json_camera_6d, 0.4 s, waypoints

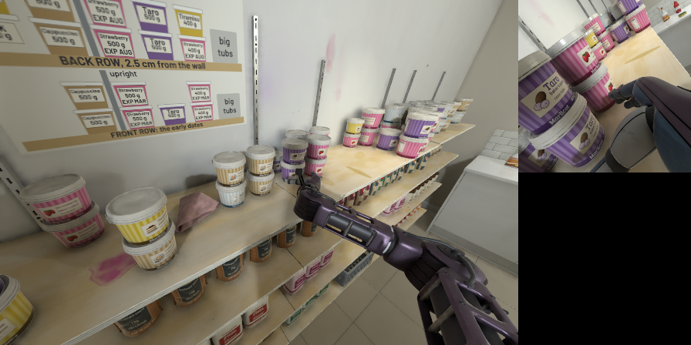R 146 17 625, -38 -21 90, 92 -18 34, 81, tips 13 -19 98, 17 97 101, 4 98 100, -11 99 97, -23 94 81. Base. Head -11 28. Camera 1683, 0 -88 -47
{"arm": {"position": [0.146, 0.017, 0.625], "rotation": [-0.090, -0.962, -0.256, 0.923, -0.177, 0.343], "gripper": 0.081, "thumb": [0.013, -0.019, 0.098], "index": [0.017, 0.097, 0.101], "middle": [0.004, 0.098, 0.100], "ring": [-0.011, 0.099, 0.097], "little": [-0.023, 0.094, 0.081]}, "base": [0.000, 0.000, 0.000], "head": [-0.191, 0.488]}

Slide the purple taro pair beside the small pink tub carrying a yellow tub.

{"arm": {"position": [0.141, -0.004, 0.682], "rotation": [-0.102, -0.960, -0.260, 0.919, -0.191, 0.345], "gripper": 0.081, "thumb": [0.013, -0.020, 0.098], "index": [0.017, 0.099, 0.099], "middle": [0.004, 0.099, 0.100], "ring": [-0.011, 0.098, 0.097], "little": [-0.024, 0.096, 0.080]}, "base": [0.000, 0.000, 0.000], "head": [-0.189, 0.488]}
